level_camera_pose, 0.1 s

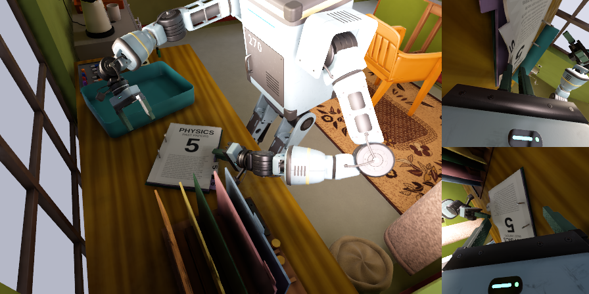R -277 660 736, 47 74 -48, -79 59 14, 110. L 5 752 672, -71 42 56, -47 -88 7, 14. Base. Camera 813, 2 73 68, 100 -2 0
R431665434547574452421559514110 L501688418429542556453412507014 B500500500

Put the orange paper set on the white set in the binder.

L505682416431543558453412509014
